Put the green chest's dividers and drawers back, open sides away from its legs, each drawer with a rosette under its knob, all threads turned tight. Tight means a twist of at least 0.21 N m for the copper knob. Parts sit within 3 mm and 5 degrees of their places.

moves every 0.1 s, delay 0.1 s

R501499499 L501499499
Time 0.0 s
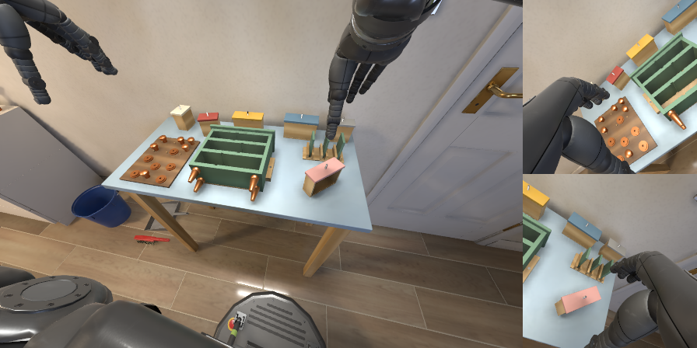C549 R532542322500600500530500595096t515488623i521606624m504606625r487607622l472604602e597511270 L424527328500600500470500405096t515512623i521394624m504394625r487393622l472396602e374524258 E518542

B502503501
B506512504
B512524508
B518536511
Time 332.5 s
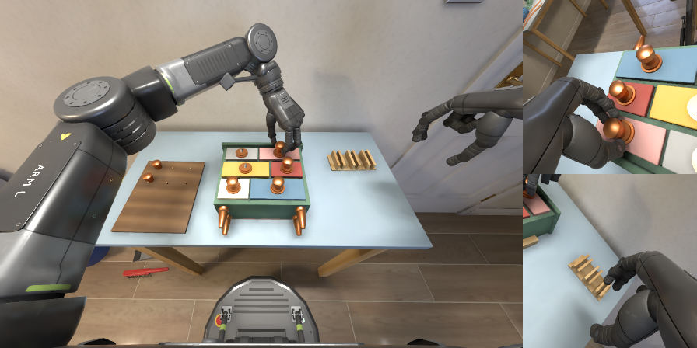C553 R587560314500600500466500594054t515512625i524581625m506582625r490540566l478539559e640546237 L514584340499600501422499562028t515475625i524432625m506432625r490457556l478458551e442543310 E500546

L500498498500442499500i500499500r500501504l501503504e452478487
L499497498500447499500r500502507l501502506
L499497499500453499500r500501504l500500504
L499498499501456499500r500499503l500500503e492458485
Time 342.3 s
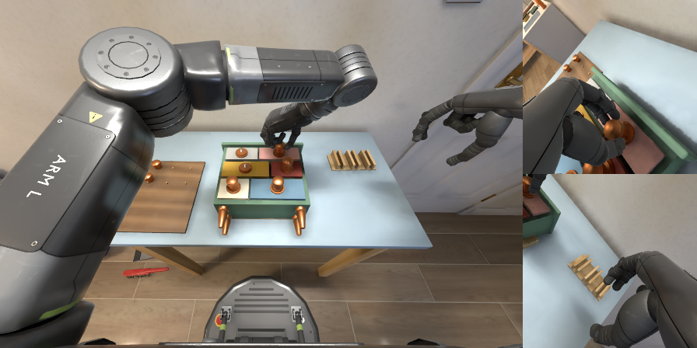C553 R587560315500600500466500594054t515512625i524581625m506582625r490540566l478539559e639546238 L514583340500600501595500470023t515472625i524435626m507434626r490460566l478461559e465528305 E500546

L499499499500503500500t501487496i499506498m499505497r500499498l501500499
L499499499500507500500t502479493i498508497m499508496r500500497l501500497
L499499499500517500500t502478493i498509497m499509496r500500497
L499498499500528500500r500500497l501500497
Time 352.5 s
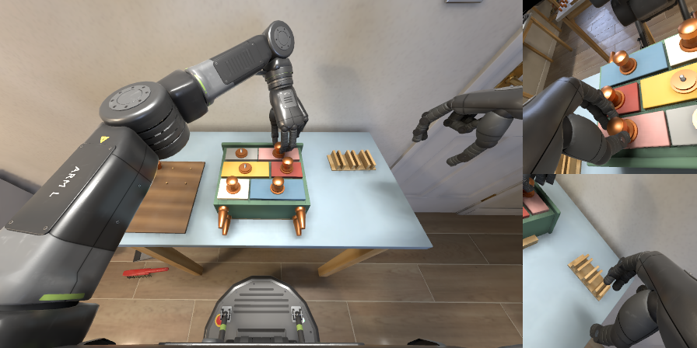C553 R587560314500600500466500594054t515512625i524581625m506582625r490540566l478539559e639546237 L515583340501600500468501595016t525469624i522434626m506441624r490457556l478458551e456544310 E500546

hold
Lt485467484m500509495
hold
Lt490469486i498519493m500508496
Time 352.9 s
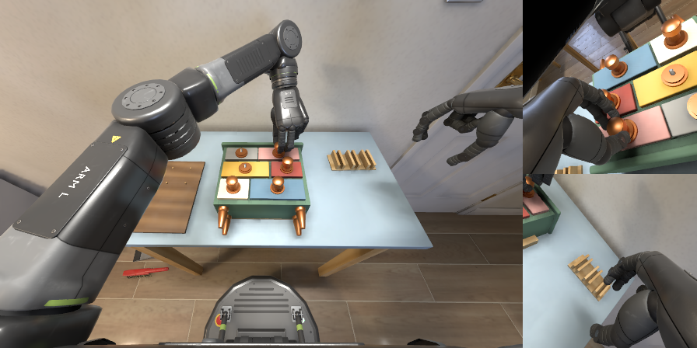C553 R587560314500600500466500594054t515512625i524581625m506582625r490540566l478539559e639546237 L515583340501600500477501597016t525469624i524434626m505441624r490457556l478458551e462543309 E500546

Lt494486496i499509498m500504498
Lt501500500i499500500m501500500
Lt500501500i499499500m501499500
Lt499501500i499498500m501498500
Lt499501500i500498500m500498500
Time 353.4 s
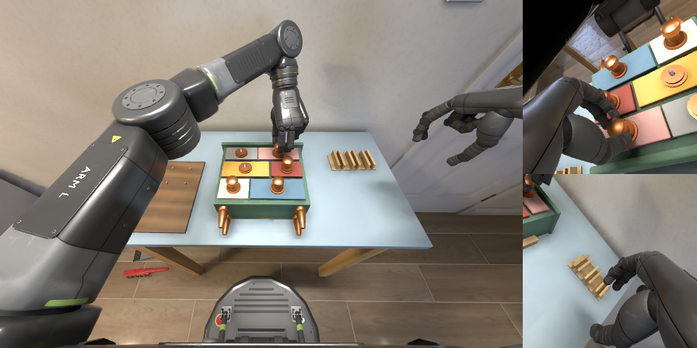C553 R587560314500600500466500594054t515512625i524581625m506582625r490540566l478539559e640546237 L515583340501600500478500598020t527471624i523433626m506440624r490457556l478458551e462543309 E500546

Lt499503500i500496500m500496500
L498493499t494509500i500492499m500488500r500502504l500501504
L498485499t491509500i500495499m501487500r500501503l500501503
L498479499500499500500t492505500i500498500m501492501r500502507l501502506e505485497
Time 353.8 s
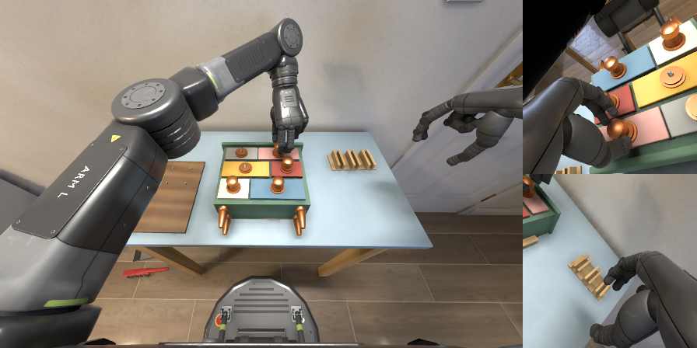C553 R587560314500600500466500594054t515512625i524581625m506582625r490540566l478539559e640546237 L514582340501600500478500598033t523477624i523427625m506431624r490458558l478459553e462543309 E500546

L496477499500498500500t495501500m500498501l500501503e501480496
L487481500500492500500r500500504l500500503e484484501
L475489500500486500500t498500500m500501500r500500502l500500502e461492505
L460496501500477500500r500500502e437498506
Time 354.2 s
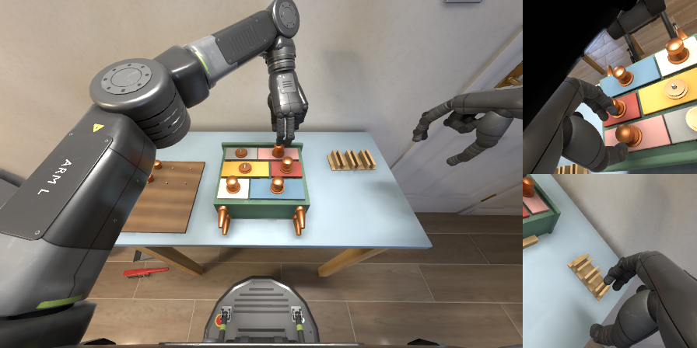C553 R587560315500600500466500594054t515512625i524581625m506582625r490540566l478539559e639546238 L511574340500600500471500596039t516480624i523426626m506426625r490459564l478460557e460536309 E500546

L450499501500470500500e422501500
L443500501500466499500r500500501l501500501e416503492
L442501501500465499500e420500483
L442501501500464499500
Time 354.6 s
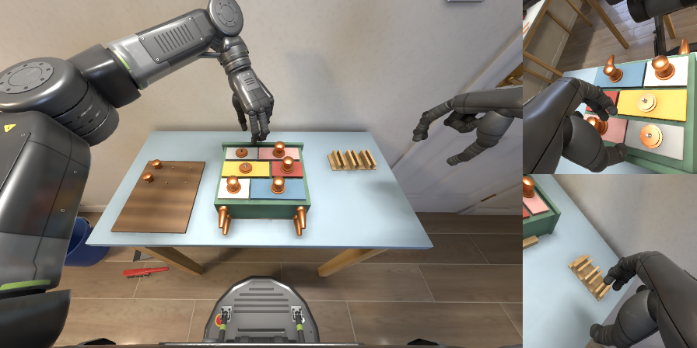C553 R588560314500600500466500594054t515512625i524581625m506582625r490540566l478539559e640546237 L491574341500600501435500576038t515480624i523426626m506426625r490459565l478461559e430536308 E500546

L442502501499464500500
L442503502499465500500
L442504503500465500500e444503463
L442506502500465500500e448500458
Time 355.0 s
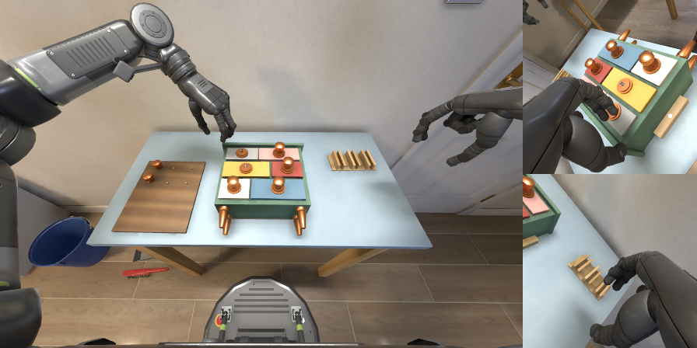C553 R588560315500600500466500594054t515512625i524581625m506582625r490540566l478539559e640546237 L468576342500600500406500535038t515480624i523426626m506426625r490459566l479461559e402537296 E500546

L442507502500465500500
L442508501500465499500
L444511502500465500500
L445514502500466500500
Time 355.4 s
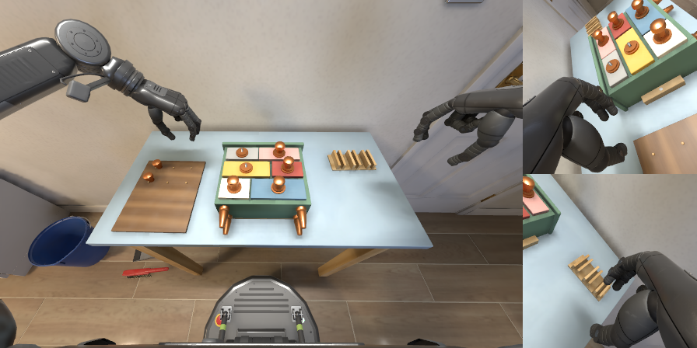C553 R588560315500600500466500594054t515512625i524581625m506582625r490540566l478539559e640546237 L445579342501600500401501485038t515480624i523426626m506426625r490459566l479461559e383539279 E500546

L446517502500467500500e475508460
L452521501500471500500e481507465
L457524501500474500500
L468526502500480500500
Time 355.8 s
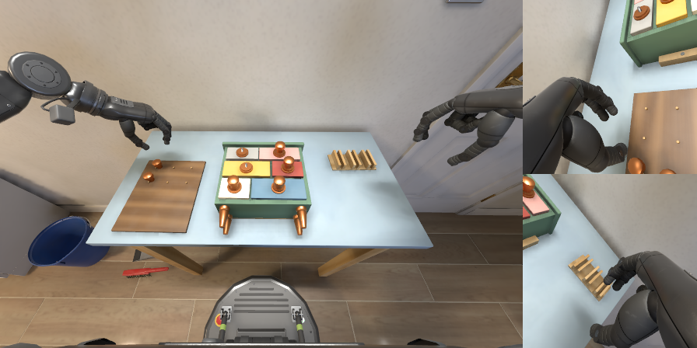C553 R588560315500600500466500594054t515512625i524581625m506582625r490540566l478539559e640546238 L424587343501600500417501444038t515480624i523426626m506426625r490459566l479461559e373543262 E500546

L476530501500485501500
L486528501500491501500
L493525500500495500500
L497515500
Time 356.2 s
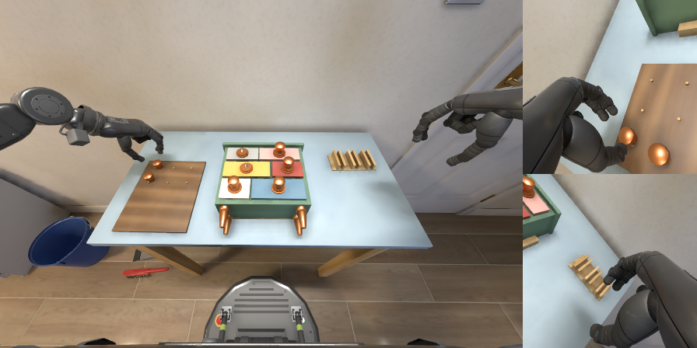C553 R588560315500600500466500594054t515512625i524581625m506582625r490540566l478539559e640546238 L415599344500600500430500429038t515480624i523426626m506426625r490459566l479461559e370546256 E500546

L499507499
hold
hold
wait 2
L501499500
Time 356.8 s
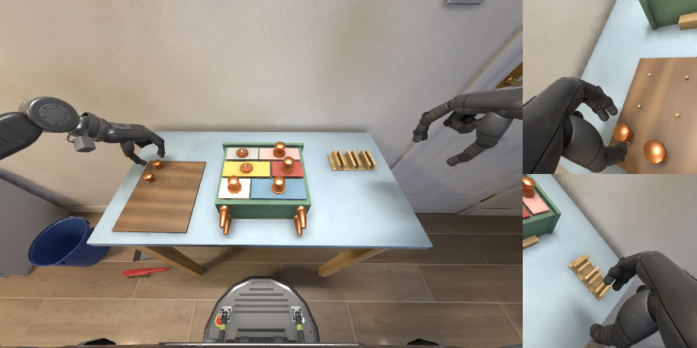C553 R588560315500600500466500594054t515512625i524581625m506582625r490540566l478539559e640546238 L415602344501600500430501428038t515480624i523426626m506426625r490459566l479461559e370548256 E500546

L501499501
hold
hold
hold
L500506501500501501500
